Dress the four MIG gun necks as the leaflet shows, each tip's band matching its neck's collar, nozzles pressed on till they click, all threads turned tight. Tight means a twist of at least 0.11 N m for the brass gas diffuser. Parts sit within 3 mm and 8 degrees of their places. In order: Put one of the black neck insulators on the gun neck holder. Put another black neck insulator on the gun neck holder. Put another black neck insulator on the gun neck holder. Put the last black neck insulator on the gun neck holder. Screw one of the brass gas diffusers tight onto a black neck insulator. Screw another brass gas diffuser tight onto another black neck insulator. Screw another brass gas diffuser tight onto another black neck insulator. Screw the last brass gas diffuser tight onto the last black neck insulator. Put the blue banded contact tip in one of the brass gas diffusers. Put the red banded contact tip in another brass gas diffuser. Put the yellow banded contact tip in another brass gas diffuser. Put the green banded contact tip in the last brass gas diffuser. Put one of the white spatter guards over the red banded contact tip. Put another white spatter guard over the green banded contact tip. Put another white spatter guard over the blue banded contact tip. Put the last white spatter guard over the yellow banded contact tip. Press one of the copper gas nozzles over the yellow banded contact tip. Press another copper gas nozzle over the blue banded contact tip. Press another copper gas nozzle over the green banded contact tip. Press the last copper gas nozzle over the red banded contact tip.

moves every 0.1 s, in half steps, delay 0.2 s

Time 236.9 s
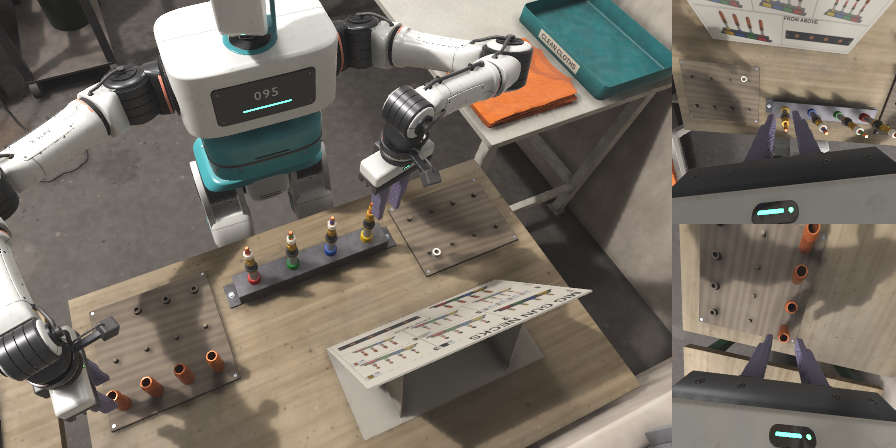C558 R402720295500600500550500413042e361656357 L530695380500600500423500436032e580645430

L590556505500466500500
L586564505502464499500
L575574505501464497500
L559582504499466498500
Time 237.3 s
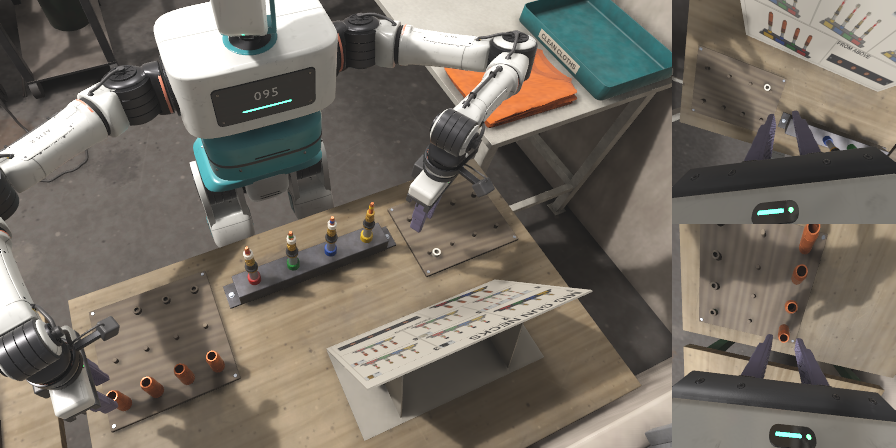C558 R402720295500600500550500413042e361656357 L550708381499600500442500418032e587652443

L543584502499466498500
L527576501499464498500e504518514
L513562500499464498500
L506544499500470500500
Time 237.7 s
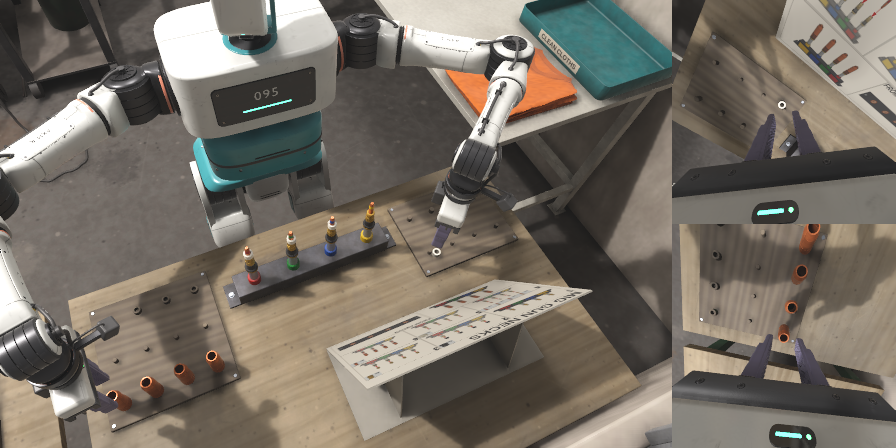C558 R402720295500600500550500413042e361656357 L562726381500600501466501406032e590660450

L503530501500480500500
L500516500498488501500
L500506500500494500500
L499502498500498500500
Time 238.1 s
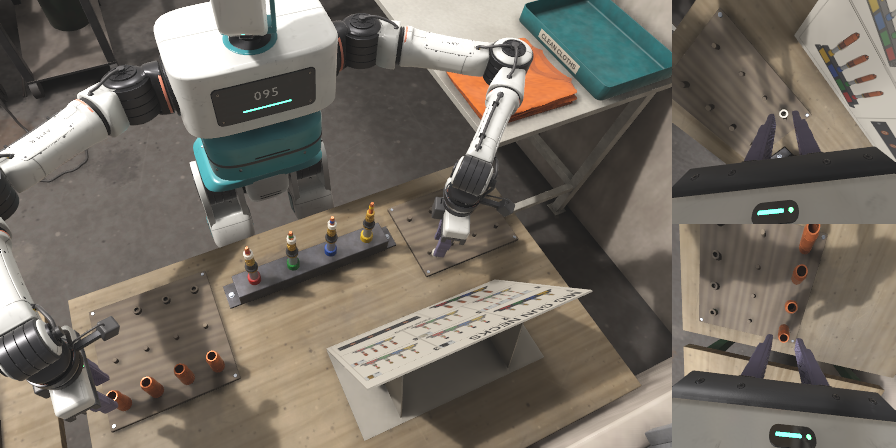C558 R402720295500600500550500413042e361656357 L563735381500600500486500401032e590663451

hold
hold
hold
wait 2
L499512503
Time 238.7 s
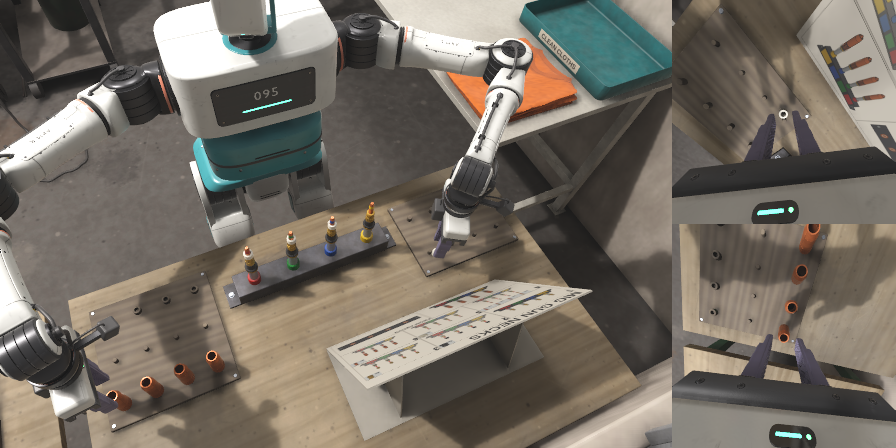C558 R402720295500600500550500413042e361656357 L563735381500600500487500401032e590663451

L500526504
L502532504
L501532502
L500524500
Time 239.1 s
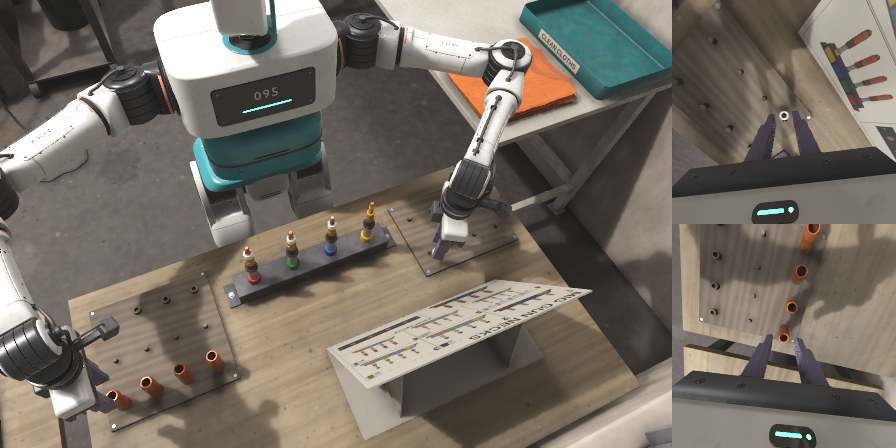C558 R402720295500600500550500413042e361656357 L563738382500600500487500401032e590664451

L499514498
L499506498
L500502500
hold
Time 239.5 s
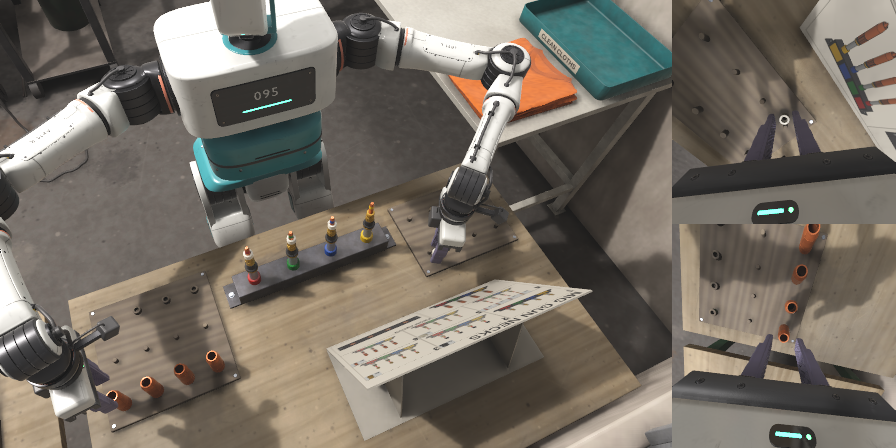C558 R402720295500600500550500413042e361656357 L563743382500600500487500401032e590666451

L500500500500498500468
hold
hold
hold
hold
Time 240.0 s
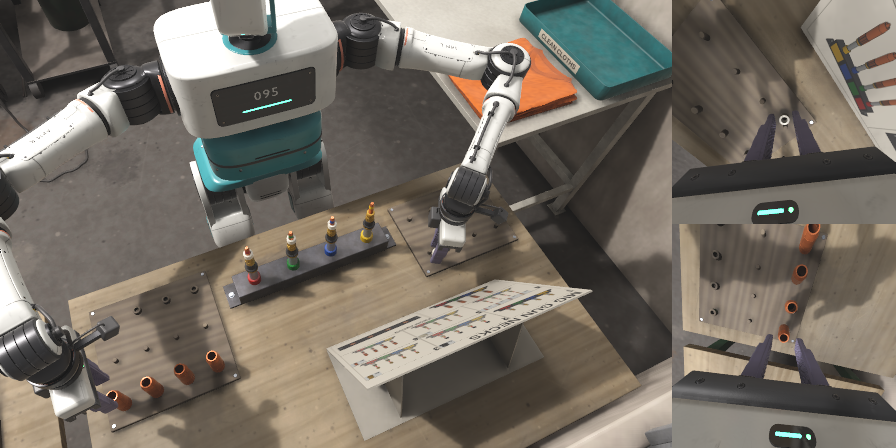C558 R402720295500600500550500413042e361656357 L563743382500600500488500401032e590666451

hold
hold
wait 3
L500486500
L498470501
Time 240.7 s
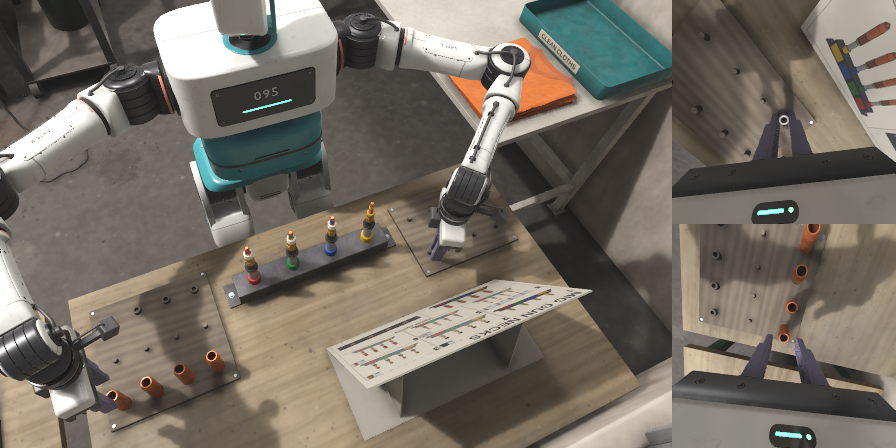C558 R402720295500600500550500413042e361656357 L563743382500600500488500401018e590666451

L494450501
L487434501
L475418503
L461410507e495460489
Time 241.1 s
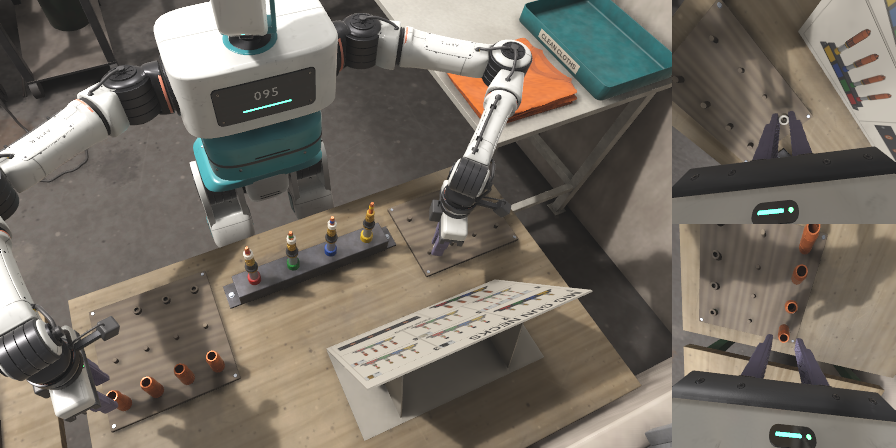C558 R402720295500600500550500413042e361656357 L562735382500600500488500401018e591664451

L451410507e493462481
L442416507e491464476
L434422509
L427426509
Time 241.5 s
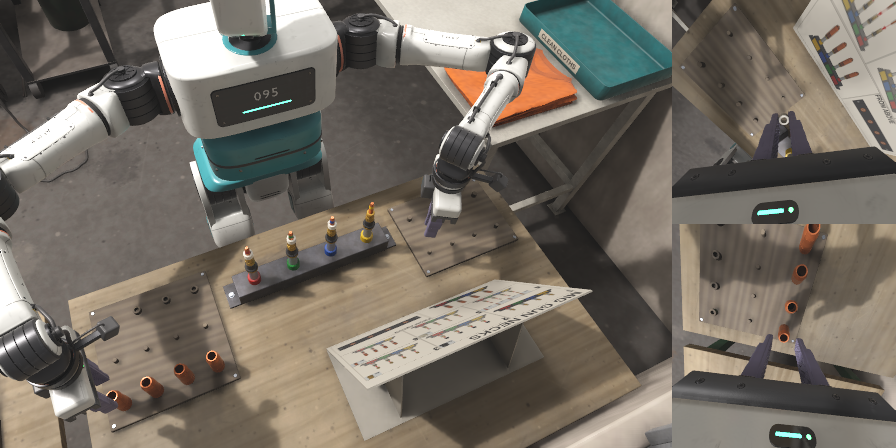C558 R402720295500600500550500413042e361656357 L553716383500600500488500401018e590657449

L425426508
L425430510
L427438509
L430452510
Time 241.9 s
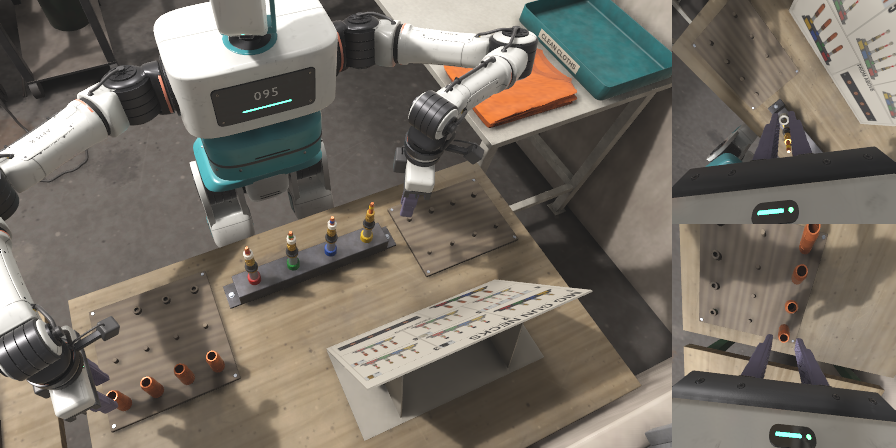C558 R402720295500600500550500413042e361656357 L537699385500600500488500401018e586649441

L443478506
L460504505e487488482
L479516503
L494518501
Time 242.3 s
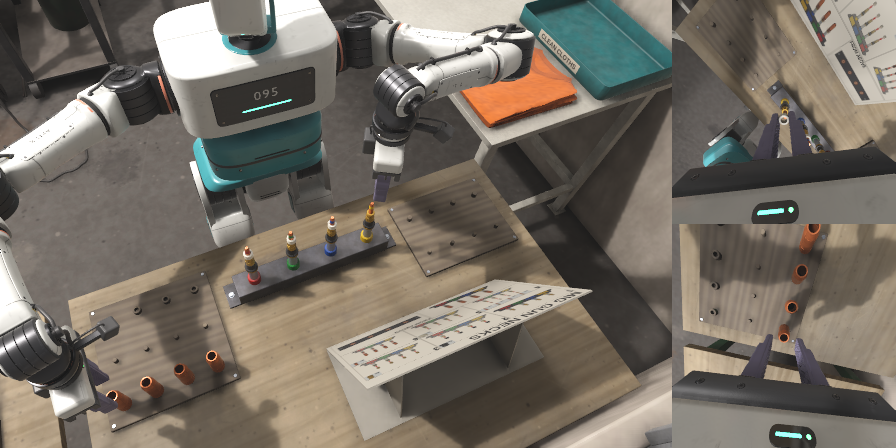C558 R402720295500600500550500413042e361656357 L524691387501600500488500401018e581642433

L500514500
hold
L500502500
hold
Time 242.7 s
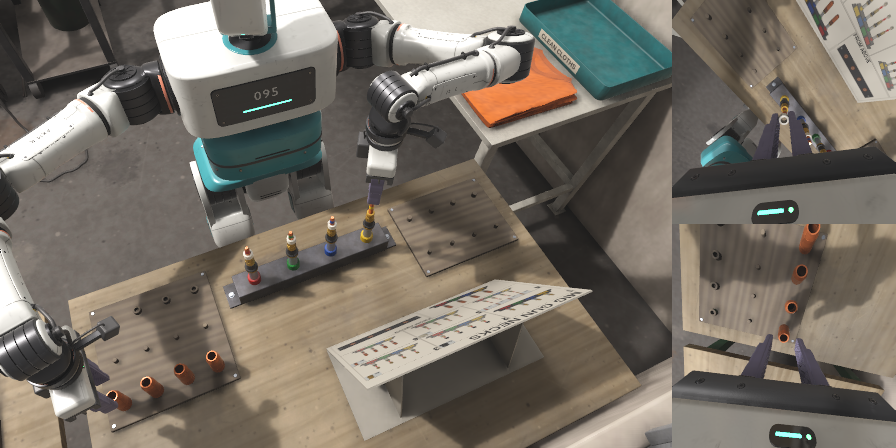C558 R402720295500600500550500413042e361656357 L522695387500600500488500401018e580642432

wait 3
L499508498
L498516496
L499520498
L498520501
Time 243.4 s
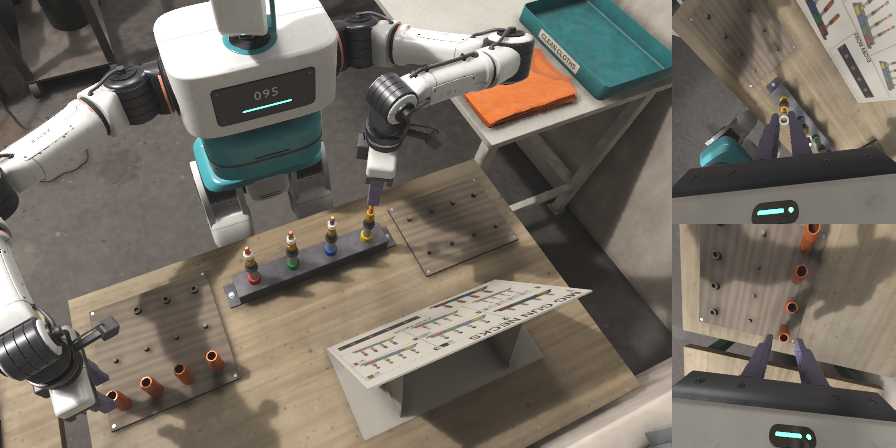C558 R402720295500600500550500413042e361656357 L522696387500600500488500401018e580643432

L498520501
L500522500
L502524499
L502526499
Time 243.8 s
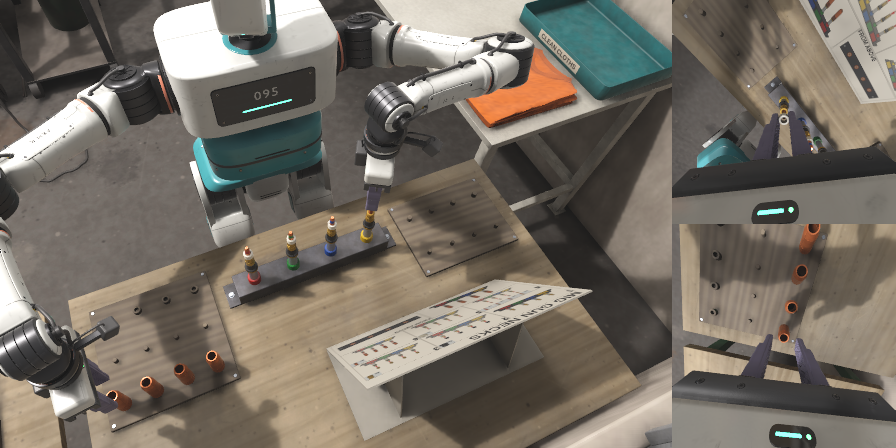C558 R402720295500600500550500413042e361656357 L521700387500600500488500401018e581645432

L500528500
L498526501
L500520500
L500514500
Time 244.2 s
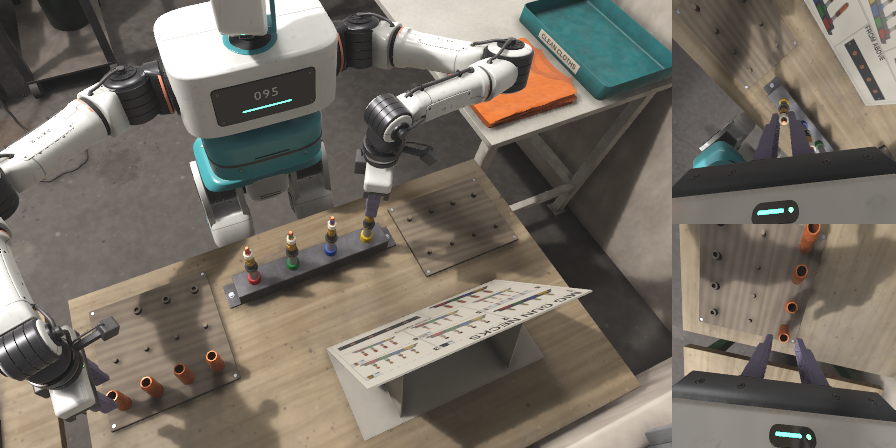C558 R402720295500600500550500413042e361656357 L522706387500600500488500401018e581648431

hold
hold
R500516500
R500534500
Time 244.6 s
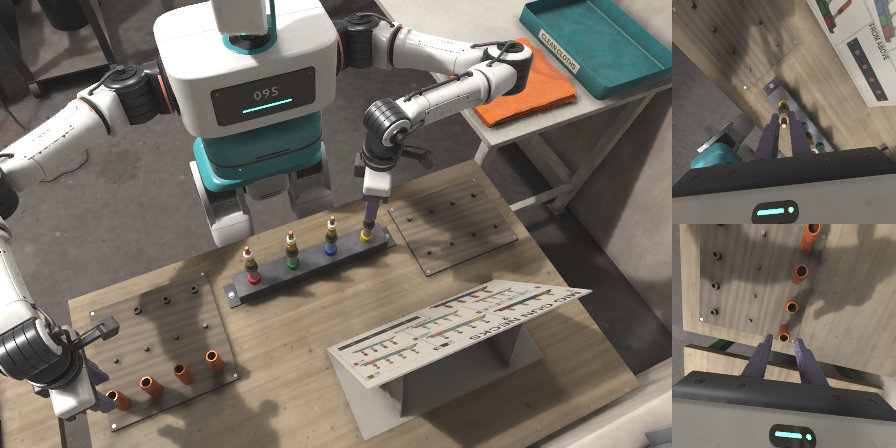C558 R402720295500600500550500413042e361656357 L522708387500600500488500401018e582649431

R500550500
R500560500
R500556500
R500546500
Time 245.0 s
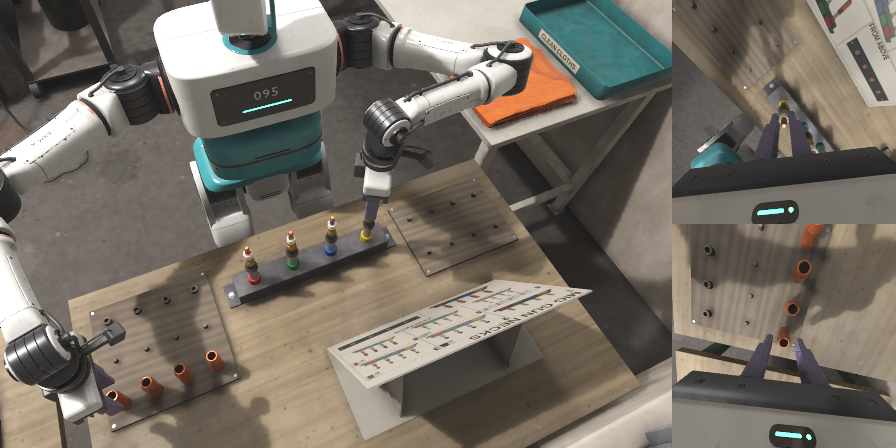C558 R402728295500600500550500413042e361658357 L522708387500600500488500401018e582649431

R500530500
R500518500
R500508500
R500504500
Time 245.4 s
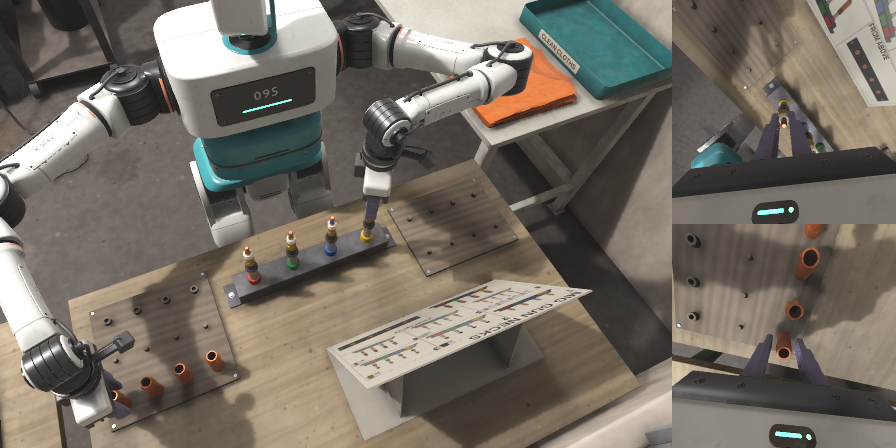C558 R402737295500600500550500413042e361662357 L522708387500600500488500401018e582649431

hold
R499500498500498500460 L500504500500502500512
R499500498500498500460
R500500500500500500460 L500504500500500500500
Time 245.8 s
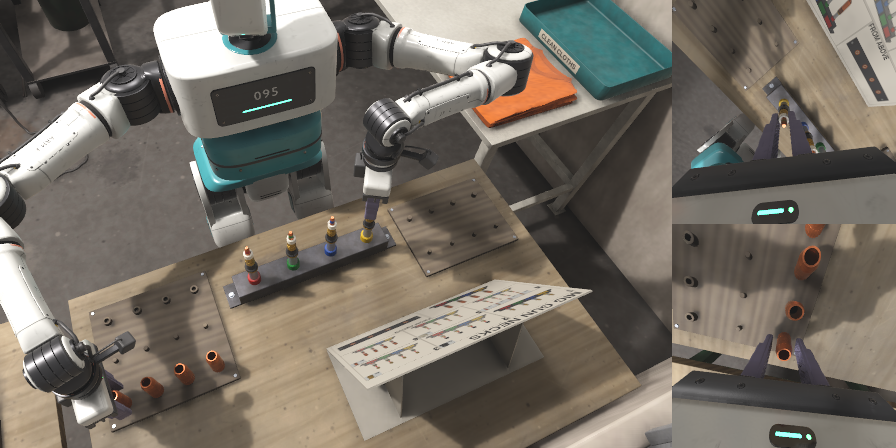C558 R402738295500600500550500413042e361662357 L522708387500600500488500401018e582649431

hold
R500498500500500500474
L500498500
hold
hold
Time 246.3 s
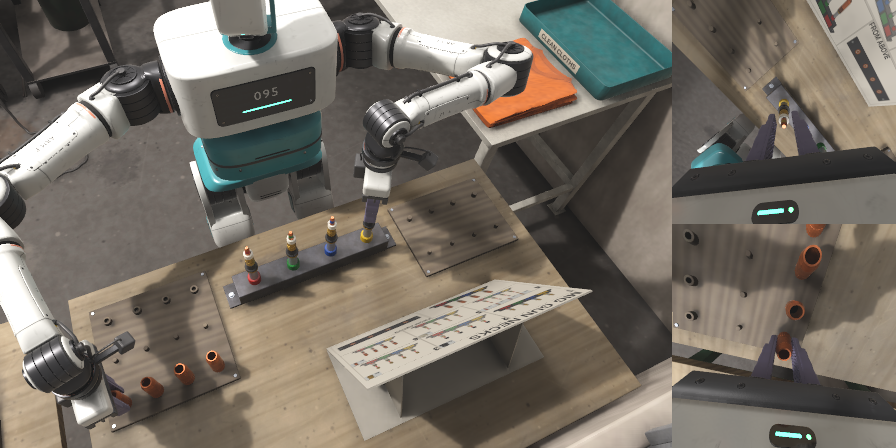C558 R402738295500600500550500414026e361662357 L522709387500600500488500401030e582649431

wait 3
R500486500 L500484500e496486500
R500470500 L500466500e497478503
R501448502 L503446501e495474504
R503428503 L512436503e499474512
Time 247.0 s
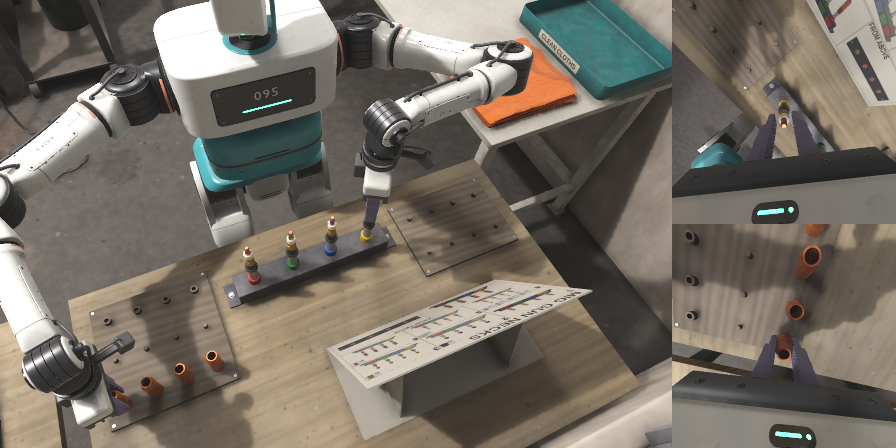C558 R402737295500600500550500414026e361662357 L522707387500600500488500401030e582648431

R510412508 L543452513
R520404515 L575480525
R538408529e509460500 L594502532
R554420541 L596514533
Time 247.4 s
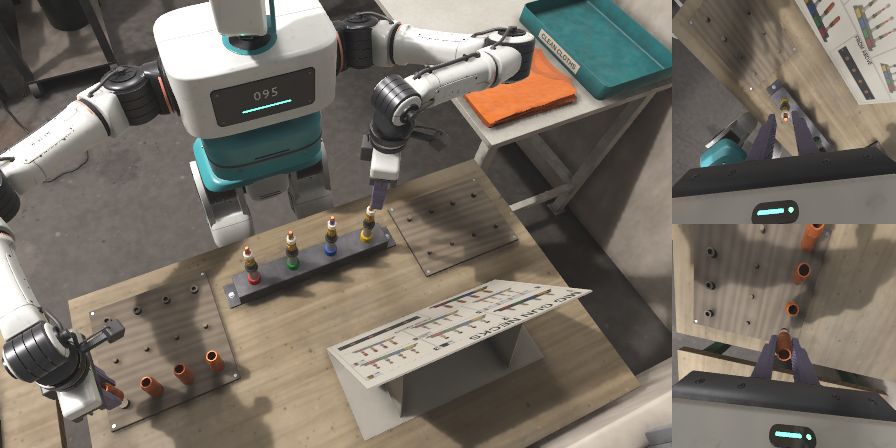C558 R403722296500600500550500414026e360657358 L526696388500600500488500401030e582644435

R566440553 L596518531
R576458560 L595520529
R581470562 L595520529e513522576
R584476563 L594518532
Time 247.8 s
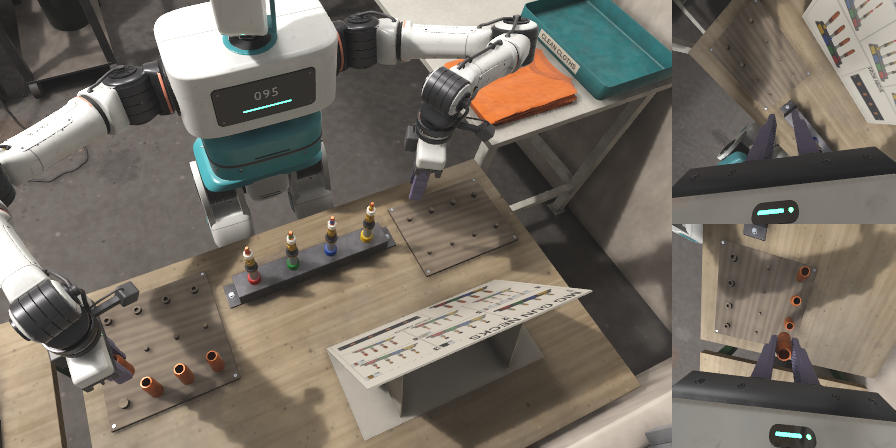C558 R414705304500600500550500414026e363650357 L546698395499600500488500401030e590651453

R583480565 L594518532
R583480565 L592518528
R583480565 L574514523
R582480563e548472489 L554510517
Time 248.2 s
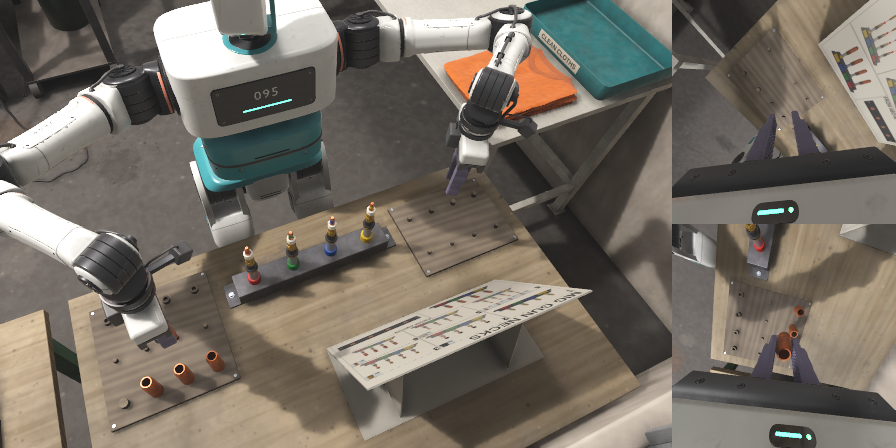C558 R432699318499600500550500414026e369647355 L567702401499600500488500401030e592656469

R582478563 L535506510
R583478565 L520504506
R583480565 L510502502
R582480563
